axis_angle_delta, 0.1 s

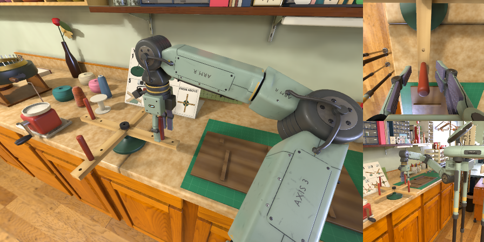R 570 239 111, 0 0 -100, 100 1 0, 56. Base. Camera 236 33 446, 74 30 -61, 38 -93 0

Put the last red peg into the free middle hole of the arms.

position: 0.3 -2.1 1.4; gripper: 6.0
base: 0.0 0.0 0.0
